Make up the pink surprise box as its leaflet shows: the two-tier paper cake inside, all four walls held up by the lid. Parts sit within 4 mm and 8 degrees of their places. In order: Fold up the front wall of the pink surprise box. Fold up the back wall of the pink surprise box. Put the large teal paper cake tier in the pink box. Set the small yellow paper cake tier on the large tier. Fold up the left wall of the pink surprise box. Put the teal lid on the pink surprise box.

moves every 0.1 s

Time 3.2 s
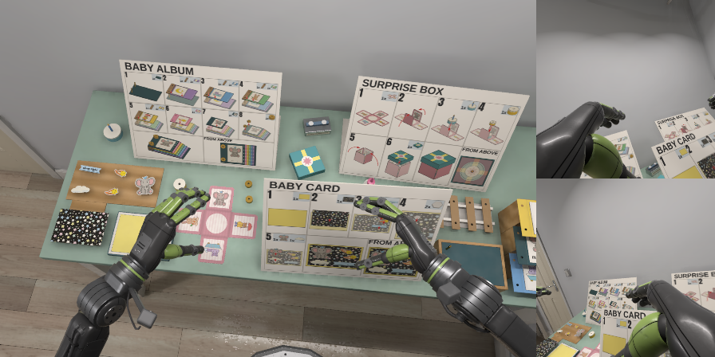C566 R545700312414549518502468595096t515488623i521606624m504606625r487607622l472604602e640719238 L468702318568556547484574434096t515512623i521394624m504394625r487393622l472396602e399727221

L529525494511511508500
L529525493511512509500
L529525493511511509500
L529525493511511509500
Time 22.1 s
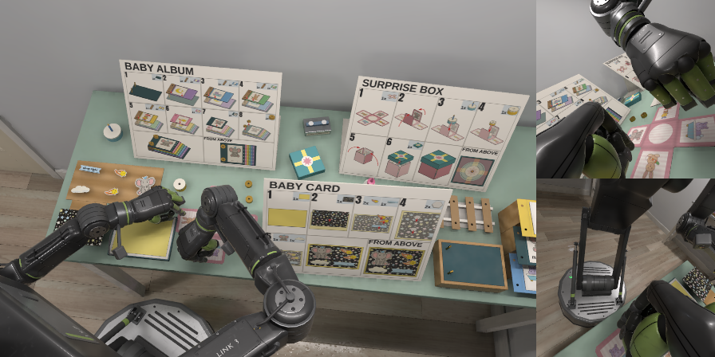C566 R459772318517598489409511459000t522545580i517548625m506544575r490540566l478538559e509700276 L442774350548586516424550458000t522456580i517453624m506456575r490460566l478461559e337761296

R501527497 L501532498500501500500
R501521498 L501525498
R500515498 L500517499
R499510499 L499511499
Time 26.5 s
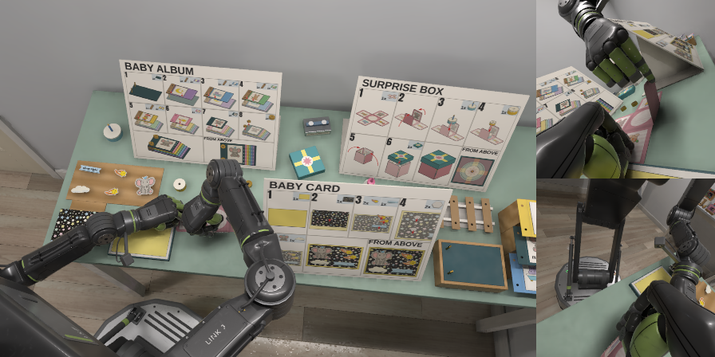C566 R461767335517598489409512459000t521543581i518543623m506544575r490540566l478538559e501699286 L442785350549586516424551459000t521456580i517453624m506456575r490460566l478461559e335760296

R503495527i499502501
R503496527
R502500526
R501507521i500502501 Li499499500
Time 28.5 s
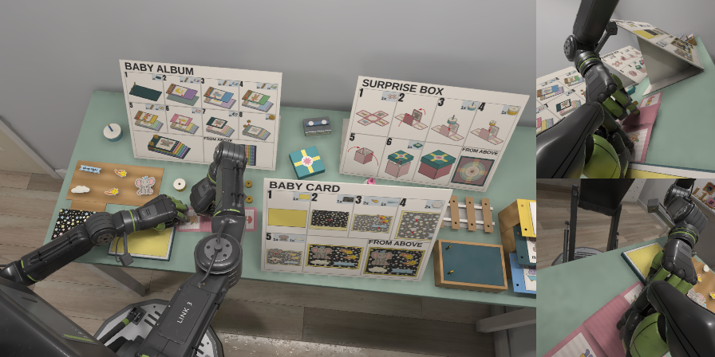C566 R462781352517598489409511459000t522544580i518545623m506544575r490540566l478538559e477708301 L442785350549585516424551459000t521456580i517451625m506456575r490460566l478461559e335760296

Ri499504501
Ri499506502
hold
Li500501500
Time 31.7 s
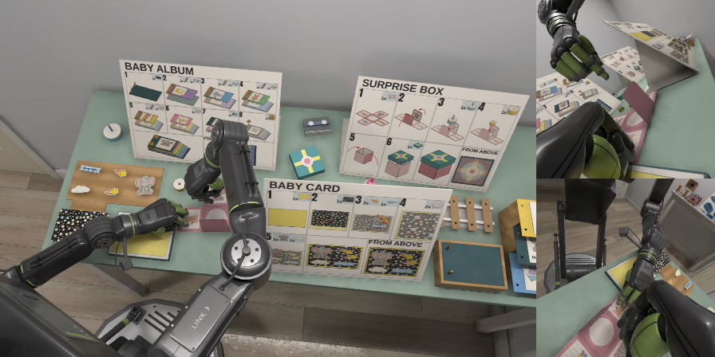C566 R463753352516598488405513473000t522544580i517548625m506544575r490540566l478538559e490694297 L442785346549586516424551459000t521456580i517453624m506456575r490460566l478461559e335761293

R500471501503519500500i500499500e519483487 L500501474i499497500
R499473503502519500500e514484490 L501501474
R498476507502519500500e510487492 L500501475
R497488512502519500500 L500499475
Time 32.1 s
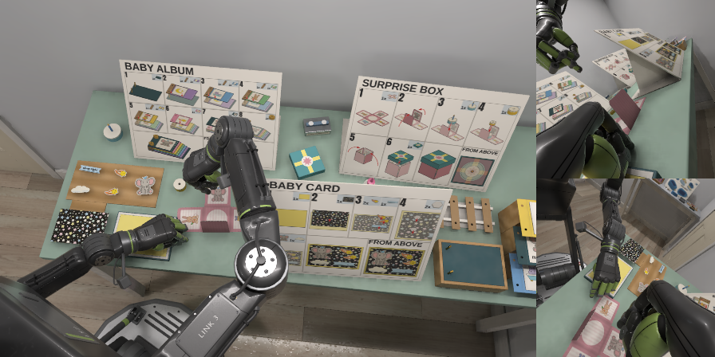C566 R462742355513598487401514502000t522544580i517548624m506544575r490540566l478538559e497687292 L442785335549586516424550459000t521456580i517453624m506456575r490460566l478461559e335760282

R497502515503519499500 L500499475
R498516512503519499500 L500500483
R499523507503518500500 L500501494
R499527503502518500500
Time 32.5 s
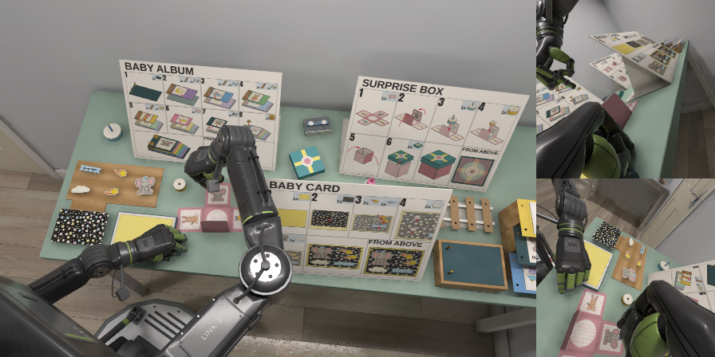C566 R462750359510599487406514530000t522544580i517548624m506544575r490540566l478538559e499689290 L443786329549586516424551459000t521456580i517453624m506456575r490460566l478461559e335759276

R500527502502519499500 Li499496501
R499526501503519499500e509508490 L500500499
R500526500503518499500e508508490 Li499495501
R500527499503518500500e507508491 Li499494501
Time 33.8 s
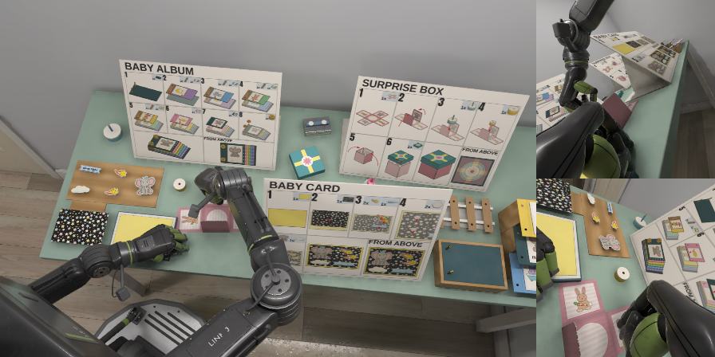C566 R462773360505599489432512573000t522544580i517548624m506544575r490540566l478538559e504698283 L443786329549586515424550459000t521456580i517449625m506456575r490460566l478461559e335759276

L500479505500499499500
L503476517501498498500i500501500e501504523
L505480532501498498500i500503499e498506546
L506491541501498498500e499504552
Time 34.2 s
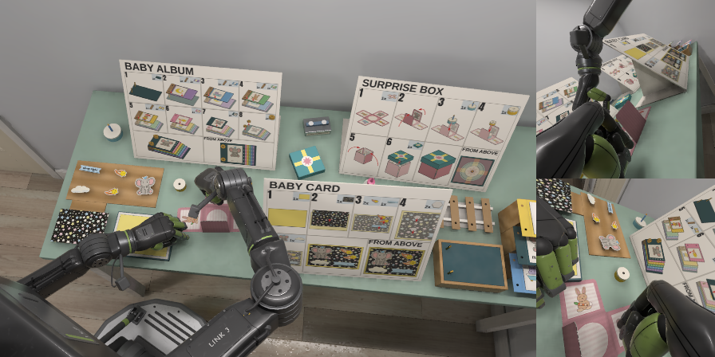C566 R462773360506599489432512573000t522544580i517548624m506544575r490540566l478538559e504698283 L444777337550585518426552458000t521456580i517450625m506456575r490460566l478461559e335761285

L506503542501498498500e503501542
L504513528501498498500i500501500e503500522
L501519511501498499500
L500517502
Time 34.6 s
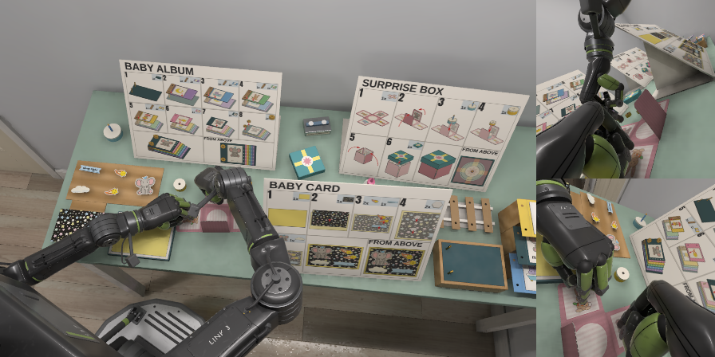C566 R461774360506599489432512572000t522544580i517548624m506544575r490540566l478538559e504698283 L446782350551584520428554456000t521456580i517452625m506456575r490460566l478461559e336761297

L500512499
L500508499
L500506499
L499505499
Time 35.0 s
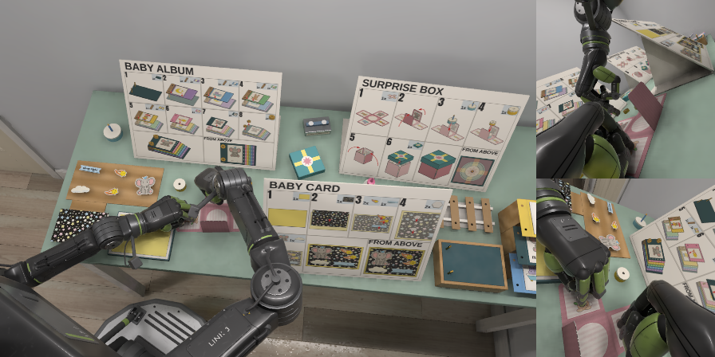C566 R461773360506599489432512572000t522544580i517548624m506544575r490540566l478538559e504698283 L446785350552583521429555456000t521456580i517453624m506456575r490460566l478461559e336761296

L499506499500500501500
hold
hold
hold
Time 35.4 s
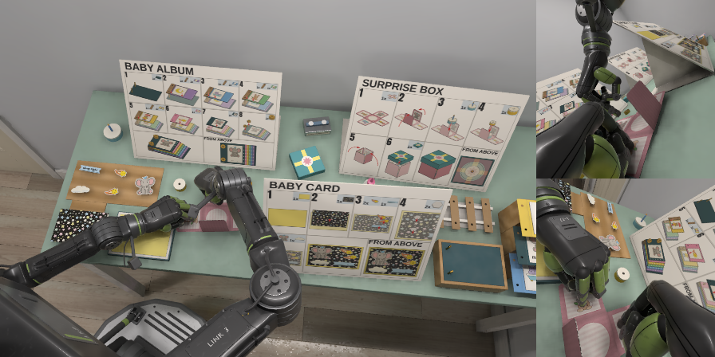C566 R461773360506599489432512573000t522544580i517548624m506544575r490540566l478538559e504698284 L446785350552582521430556456000t521456580i517452625m506456575r490460566l478461559e336761296

L500506499
L500503499
L502504497
L505504493
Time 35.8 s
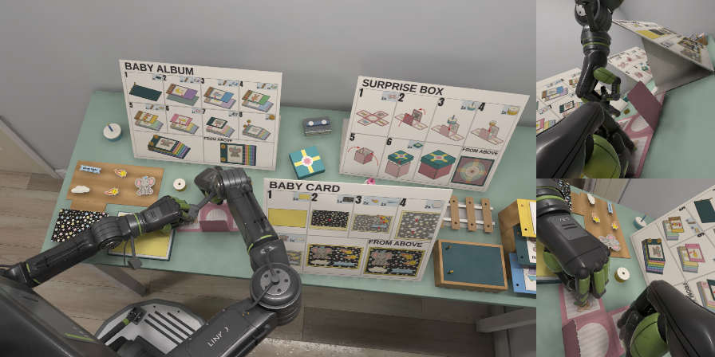C566 R461774360506599489432512572000t522544580i517548624m506544575r490540566l478538559e504698284 L446785350552583521429556456000t521456580i517452625m506456575r490460566l478461559e337761296

L504503484
L503504476
L502503482
hold
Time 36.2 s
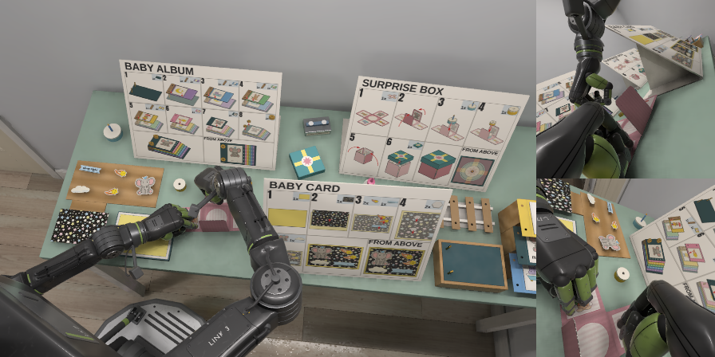C566 R461773360506599489432512572000t522544580i517548624m506544575r490540566l478538559e504698283 L448785344552583521429555456000t521456580i517448626m506456575r490460566l478461559e338761290

L500502497i501505498
Li501506498
Li501505498
Li501507498
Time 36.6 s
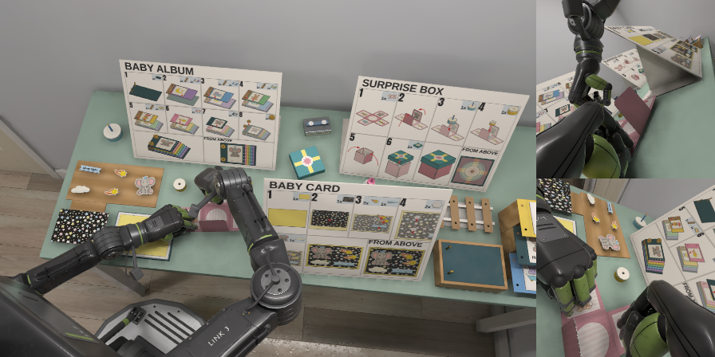C566 R461773360506599489432512572000t522544580i517548624m506544575r490540566l478538559e504698283 L448785344552583521429556457000t521456580i517449626m506456575r490460566l478461559e338761289

Li501507498
Li501507498
hold
Li501506498
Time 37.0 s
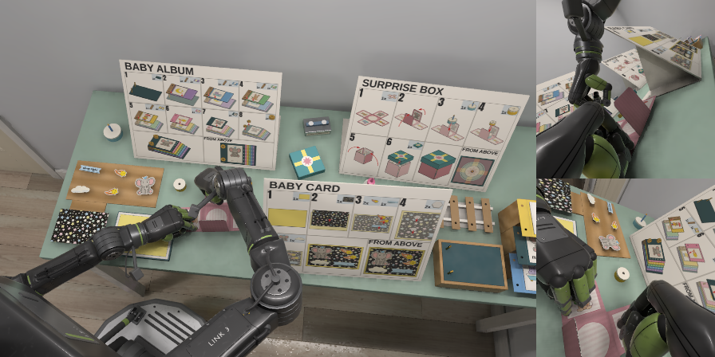C566 R461773360506599489432512572000t522544580i517548624m506544575r490540566l478538559e504698283 L448785344552583521429556457000t521456580i517451625m506456575r490460566l478461559e338761289

Li501506498
hold
hold
hold
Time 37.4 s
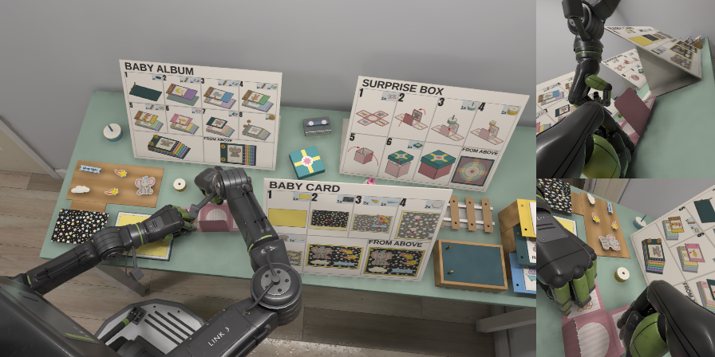C566 R461773360506599489432512572000t522544580i517548624m506544575r490540566l478538559e504698283 L448785344552583521429556457000t521456580i517452624m506456575r490460566l478461559e338761289

hold
hold
hold
R500500510 L498495500
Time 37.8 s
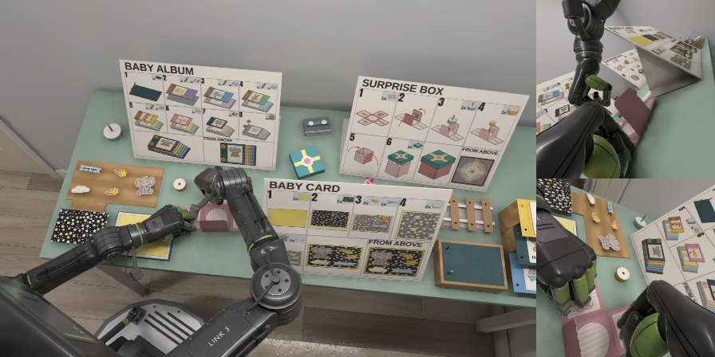C566 R461773360506599489432512572000t522544580i517548624m506544575r490540566l478538559e504698283 L448785343552583521429556457000t521456580i517453624m506456575r490460566l478461559e338761289

R501501522500501500500 L496486503499500502500
R502502531 L493481513499500502500i500501499
R502502536500501499500 L489483521498500502500i500499501
R500503532501501499500 L488487521498500502500
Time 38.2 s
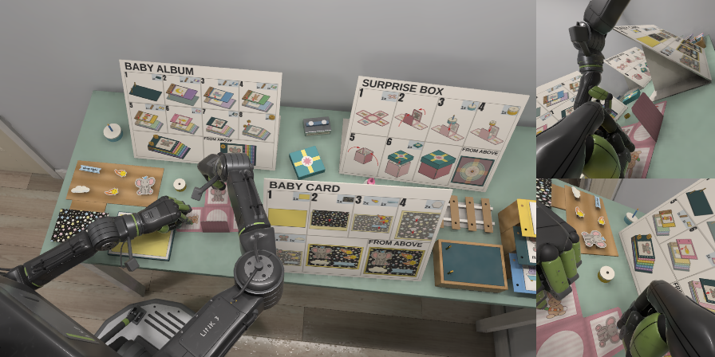C566 R462775373505599488433512573000t522544580i517548624m506544575r490540566l478538559e494702292 L445779349549585519428552455000t521456580i518456623m506456575r490460566l478461559e336761295

R500501525501501500500 L489491518499501502500
R501500512 L494495509i499497501
hold
hold
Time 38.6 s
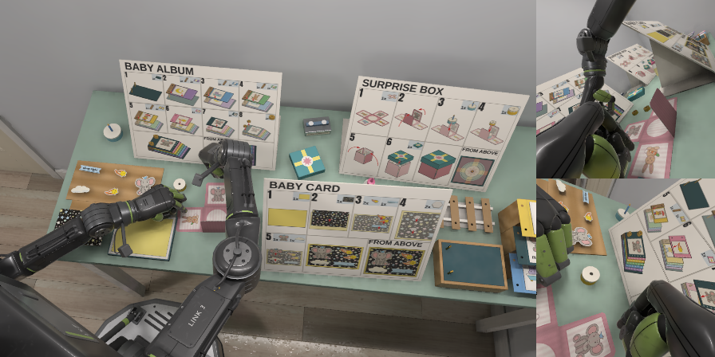C566 R462776380505599489434512574000t522544580i517548624m506544575r490540566l478538559e486704297 L442776354548586518426551455000t521456580i517453624m506456575r490460566l478461559e334760301

hold
hold
hold
hold
R499498498
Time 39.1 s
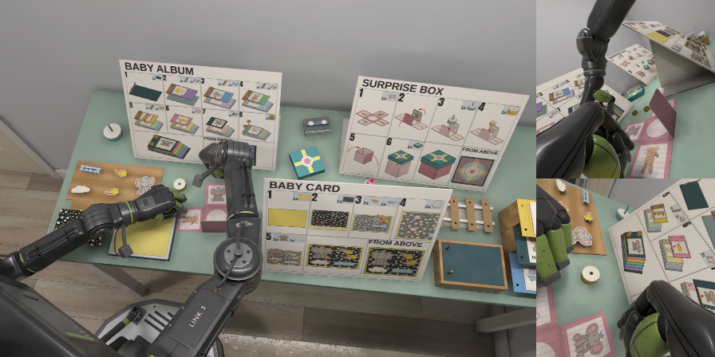C566 R462776380505599489434512574000t522544580i517548624m506544575r490540566l478538559e486704297 L442776354548586518426551455000t521456580i517452624m506456575r490460566l478461559e334760301

hold
hold
R500499499
hold
R499502499 L501503499
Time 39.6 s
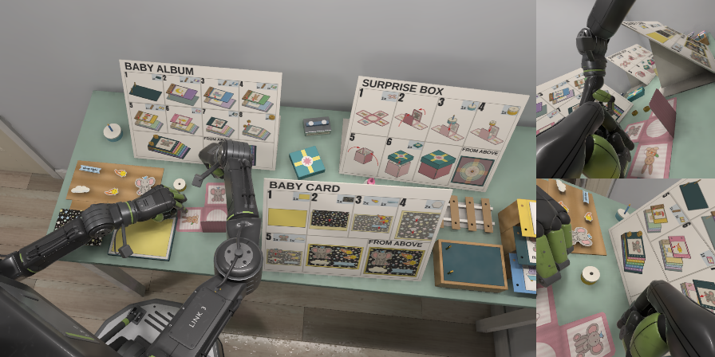C566 R462775380505599489434512574000t522544580i517548624m506544575r490540566l478538559e486704297 L442776354548586518426551455000t521456580i517452624m506456575r490460566l478461559e334760301

R500507499 L502508500
R500511499 L502511501
R500513498 L501512501
R500512498 L500512500
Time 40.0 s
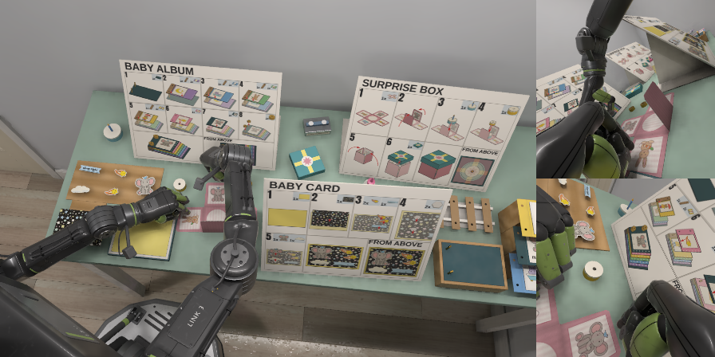C566 R462781380505599489434512574000t522544580i517548624m506544575r490540566l478538559e484707297 L443782355548586518426551455000t521456580i517452624m506456575r490460566l478461559e334760301

R500509499 L500510499
R500507499 L500507499
R500505499 L500505499
R500504498i500501500 L500503499
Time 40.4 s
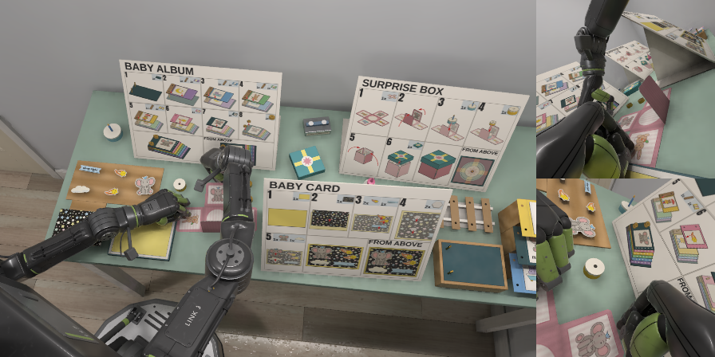C566 R462783380505599489434511574000t522544580i518546624m506544575r490540566l478538559e481709298 L443785354548586518426551455000t521456580i517452624m506456575r490460566l478461559e334760301

Ri500503501
hold
Ri499503501
hold
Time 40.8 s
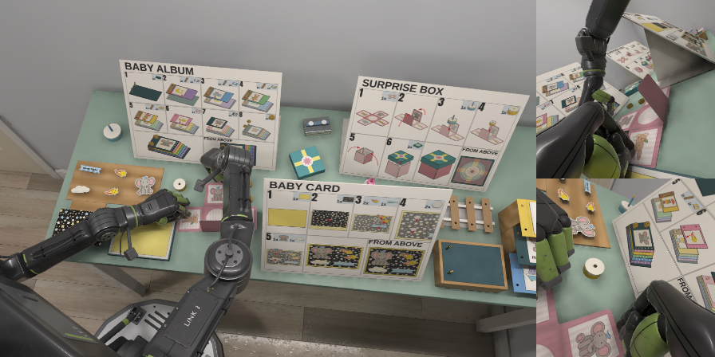C566 R462783380505599489434511574000t522544580i518545624m506544575r490540566l478538559e481709298 L443785354548586518427551455000t521456580i517452624m506456575r490460566l478461559e334760301

R501503496i499504501 L501503499
R501502493e508497496 L501504499i500501500
R501502491i499504501 L500505499
R501502491i499505502 Li500501500
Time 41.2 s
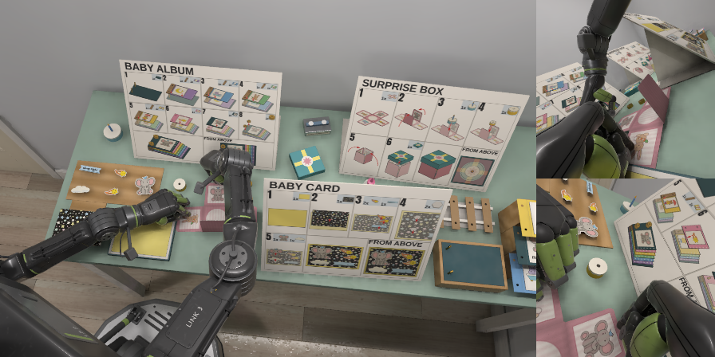C566 R462783379505599490434511574000t522544580i517547624m506544575r490540566l478538559e483708297 L443785355549585519427551455000t521456580i517453624m506456575r490460566l478461559e334760301

R501502491 Li500499500
R500503490i499505501
R499503490i500502501 Li500499500
R499503490 Li500498501
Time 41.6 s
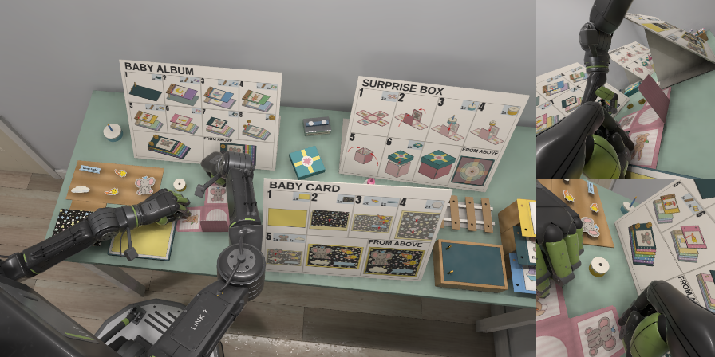C566 R463782377505599490434511575000t522544580i516554626m506544575r490540566l478538559e487707295 L443784355549585519427552455000t521456580i517453624m506456575r490460566l478461559e334760301

R498502490 Li499497501
R497500491i500498499 Li499498501
R497498491i501495499 Li500499500
R497494491i501492498
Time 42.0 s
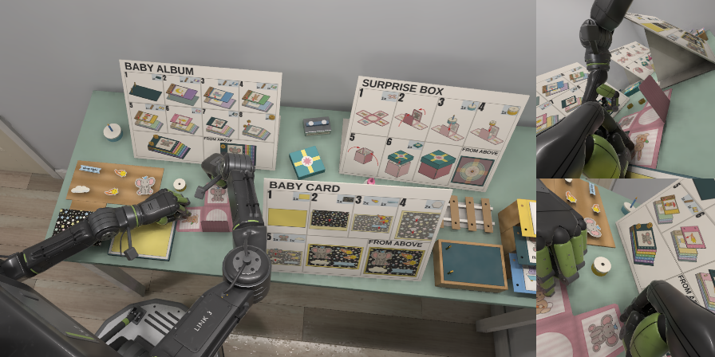C566 R464782375506599490434511575000t522544580i515561628m506544575r490540566l478538559e490707294 L443785355549585519427552455000t521456580i517453624m506456575r490460566l478461559e334760301

R496488490i502488497
R495483488499497500500 Li500501500
R494481482498495500500i502485496 L500505498i500501500
R492480476498494501500i503483495e517485490
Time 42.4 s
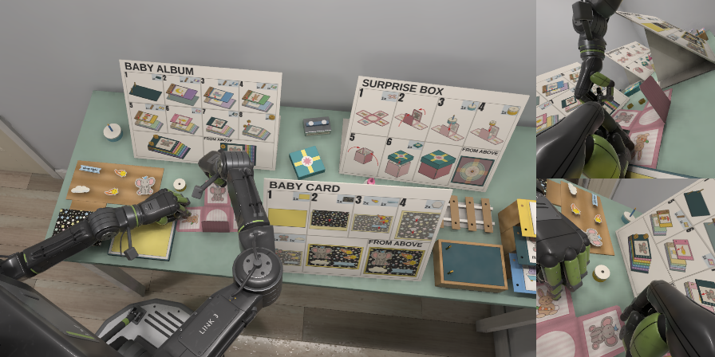C566 R463773372507599491432511573000t522544580i515559627m506544575r490540566l478538559e495702291 L443785355549585519427552455000t521456580i517453624m506456575r490460566l478461559e334760301

R492483472497494501500i503480495 Li500499500
R495482475499495500500i501492498
R497486475499495500500i500499500
R500490474499495501500i499503501 Li500499500
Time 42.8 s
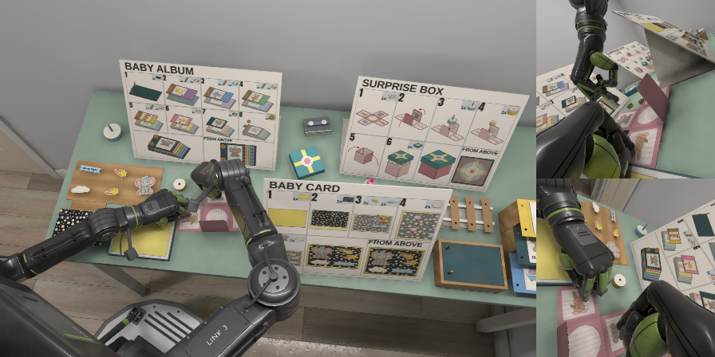C566 R460767361507599490426512567000t522544580i518545624m506544575r490540566l478538559e503696285 L443785355548585519427551455000t521456580i517453624m506456575r490460566l478461559e334760301

R500494473499495501500i500502501
R500498473500496500500
R500504475500496500500i500502501e511498486
R500510479500496500500e507502490
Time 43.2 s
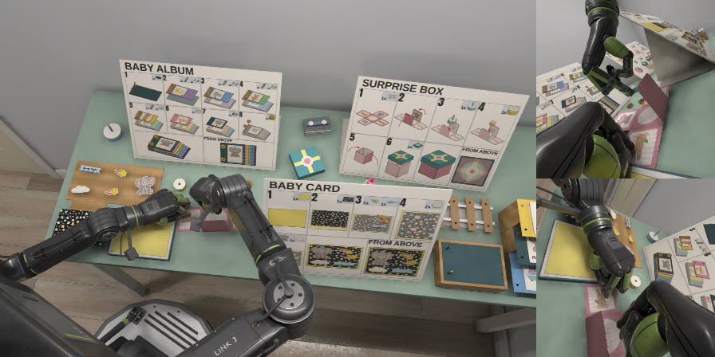C566 R461768350508599491422512562000t522544580i518548624m506544575r490540566l478538559e509694278 L443785355549585519427551455000t521456580i518453624m506456575r490460566l478461559e334760301

R500514485500497500500e504506493
R500517490e501509496 Li499498501
R499517493e499510499
R500516497e498509500 Li499496501
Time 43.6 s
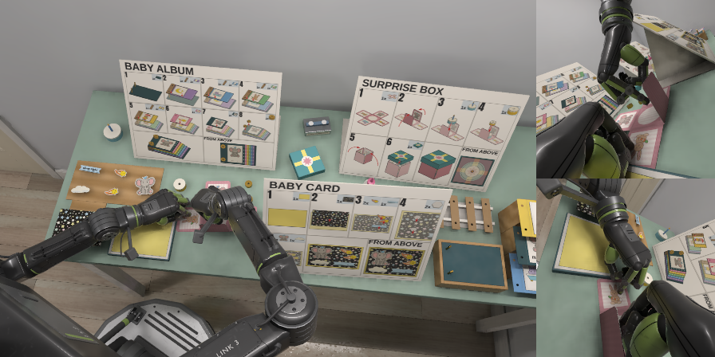C566 R461775346508599491421512560000t522544580i518547624m506544575r490540566l478538559e510698275 L443785355549585519427551455000t521456580i517453624m506456575r490460566l478461559e334760301

R500515498e497508502
R500512499
R500509500 Li499496501
R499508500
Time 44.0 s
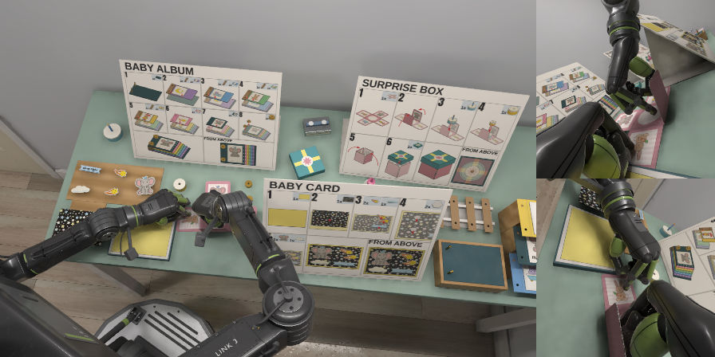C566 R461781346508599490421512560000t522544580i518547624m506544575r490540566l478538559e509701276 L443785355548585519427551455000t521456580i517453624m506456575r490460566l478461559e334760301

R500505500 Li499495501
hold
Li499494502
hold
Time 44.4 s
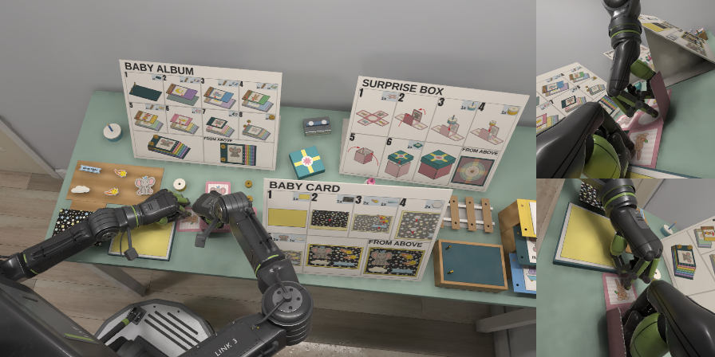C566 R461782346508599491421512560000t522544580i518547624m506544575r490540566l478538559e509702276 L443785355549585519427551455000t521456580i517452625m506456575r490460566l478461559e334760301

Ri499501500
Li499496501
Li499497501
Li499498501
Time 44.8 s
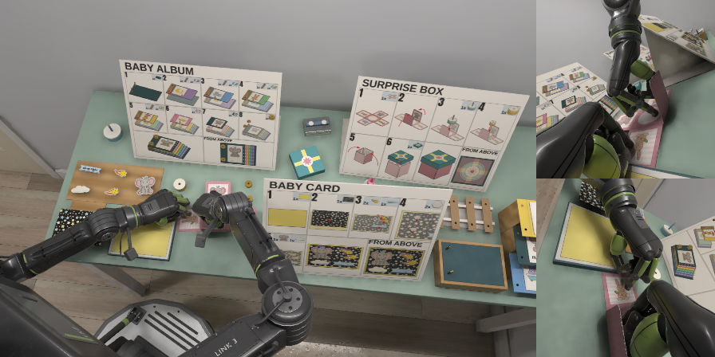C566 R461782346508599491421512560000t522544580i517546624m506544575r490540566l478538559e509702276 L443785354549585519427551455000t521456580i517451625m506456575r490460566l478461559e334760301

Ri500502501
hold
hold
hold
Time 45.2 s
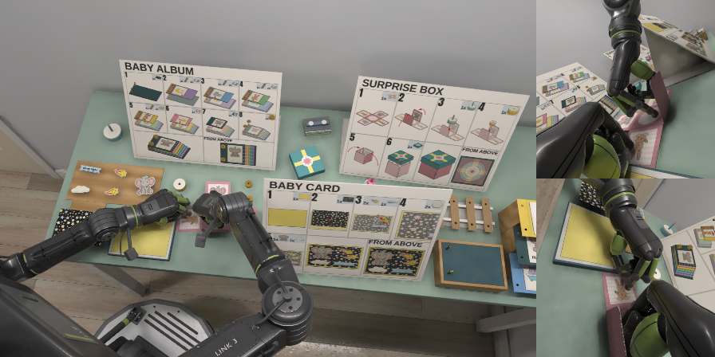C566 R461782346508599491421512560000t522544580i518547624m506544575r490540566l478538559e509702276 L443785355549585519427551455000t521456580i517450625m506456575r490460566l478461559e334760301

Li499499500
hold
Ri499501500
hold
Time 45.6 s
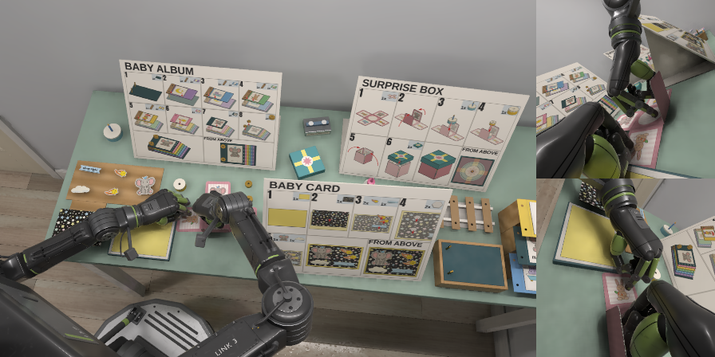C566 R461782346508599491421512560000t522544580i517547624m506544575r490540566l478538559e509702276 L443785355549585519427552455000t521456580i517450625m506456575r490460566l478461559e334760301

Li499500500
hold
Ri500502501
Li500501500
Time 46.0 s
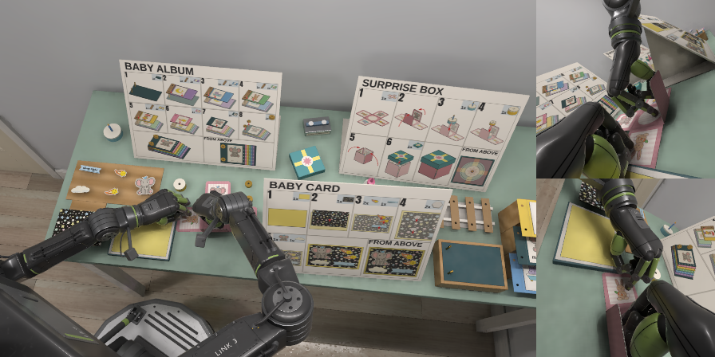C566 R461782346508599491421512560000t522544580i517547624m506544575r490540566l478538559e509702276 L443785355549585519427552455000t521456580i517451625m506456575r490460566l478461559e334760301

Li500502499
Li500503499
Li500501499
R499498499i499501500 Li499499500
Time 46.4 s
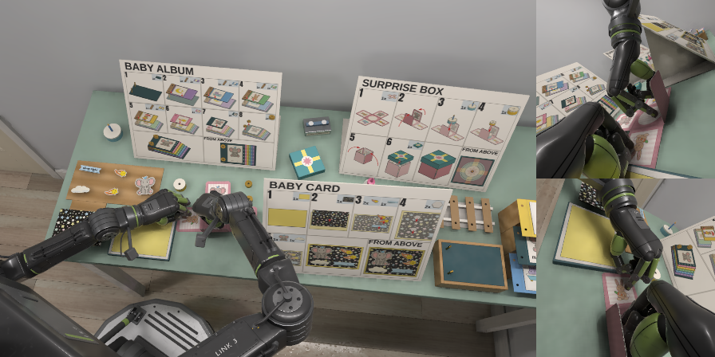C566 R461782346508599491421512560000t522544580i518548625m506544575r490540566l478538559e509702276 L443785355549585519427552455000t521456580i517451624m506456575r490460566l478461559e334760301

R499490499 Li500499500
R500479500 Li500503499
R500468500 Li499499500
R500462499i500502501 L500504499i501506498
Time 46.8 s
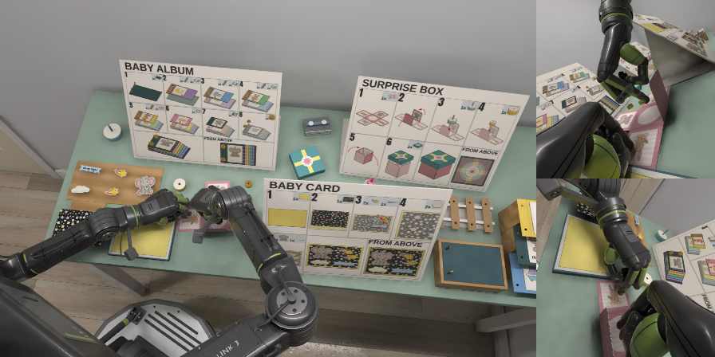C566 R461771346508599491421512560000t522544580i517546624m506544575r490540566l478538559e510697275 L443785355549585519427551455000t521456580i517451624m506456575r490460566l478461559e334760301

R500460499e505476499 L500497499i500502499
R499461499 L499487499i501508497
R499466499 L499472499i500503499
R499473499 L499462499i500500501
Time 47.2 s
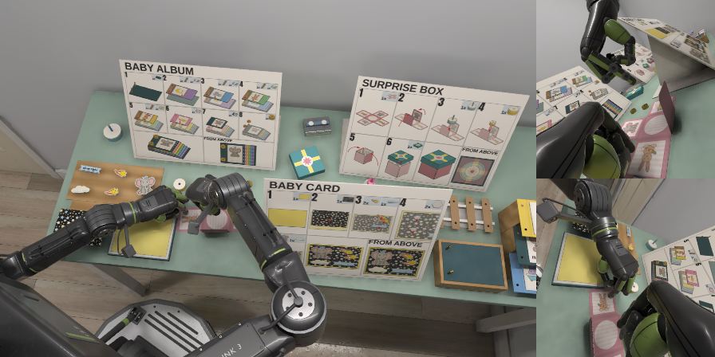C566 R461756346508599491421512560000t522544580i518548625m506544575r490540566l478538559e513688274 L443777354548586518426551455000t521456580i518456623m506456575r490460566l478461559e334760302

R499485499 L499473499500501500500i499496502
L499490499
Li500498501
hold
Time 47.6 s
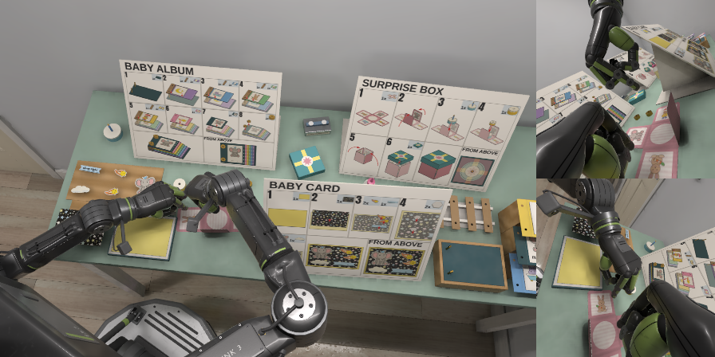C566 R461754346508599491421512560000t522544580i518548625m506544575r490540566l478538559e513687273 L443772354548586518426550456000t521456580i517452625m506456575r490460566l478461559e335760304

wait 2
Lt500500502i499498501
Lt500500513i499484504m500499509
Lt498514535i501470505m499493529
Lt495542542i504456502m499466547l501500500
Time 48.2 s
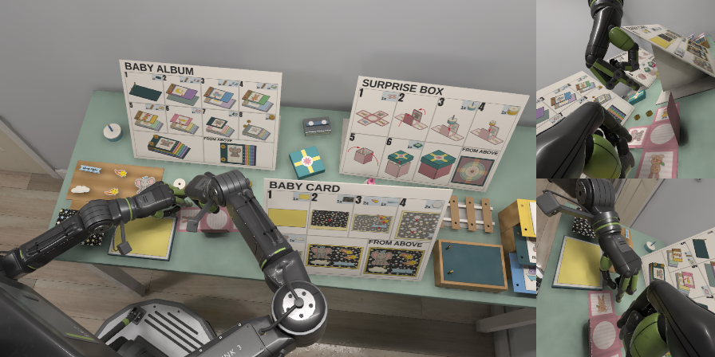C566 R461754346508599491421512560000t522544580i518548625m506544575r490540566l478538559e513687273 L443772354548586518426551456003t520460604i517431629m505455594r490460566l478461559e335760304

Lt495553529i506458497m500446540
Lt497543510i506472496m501450521
Li504484496m502469505
Lt500508498m501485500
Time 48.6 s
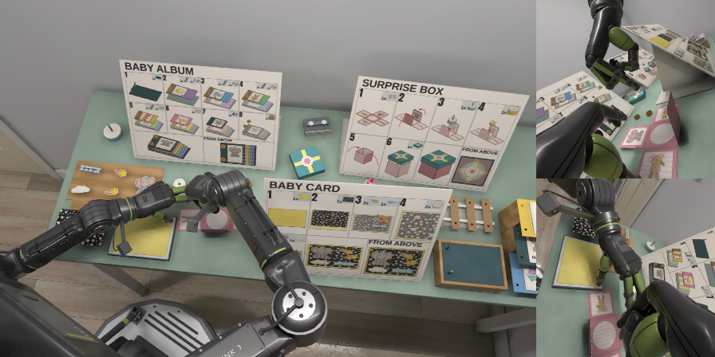C566 R461754346508599491421512560000t522544580i518548625m506544575r490540566l478538559e513687273 L443772354548586518426551456096t515510624i524397625m506399626r490460566l478461559e335760304

hold
Lm500496499
L500498499t500495501i500503500m500502499
R502500495503505502500 L500488500498498500500t500483501i500512500m500511499
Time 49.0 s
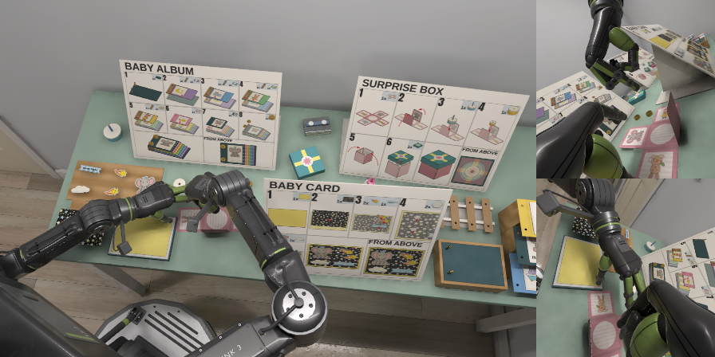C566 R461754346507599491422511561000t522544580i517548625m506544575r490540566l478538559e513687273 L443772354548586517426550455096t516509624i524399626m506396625r490460566l478461559e335760304

R505502489506510504500 L499476500495495499500i500511500m500512500
R506503485508513504500 L499465500492491499500t499487500m500512500
R506503484509514505500 L500457499490489498500t499488500i500508499m500512500e525503503
R506503485509514505500 L500453499489488498500t500485500i500512500m500512500e522499521
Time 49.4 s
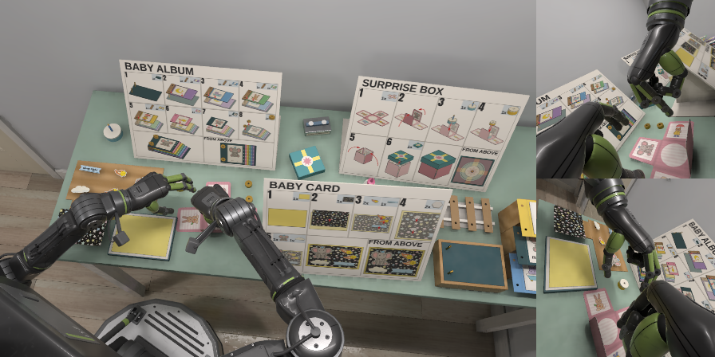C566 R464756340500600503435498576000t522544580i517548625m506544575r490540566l478538559e519688262 L443756354548587513435545439064t515490624i524412625m506412625r490460566l478461559e343761303

R505504486509514505500 L500453500488488498500t500485500i500512500m500512500e521495534
R504504486509514505500 L502454499488488498500t500489500i500512500m500512500e526491541
R504504486508514505500 L504454497487488498500t500493500i500512500m500512500e531486545
R505503486508514505500 L510456493487488498500t500499500i500505500m500506500e539481545
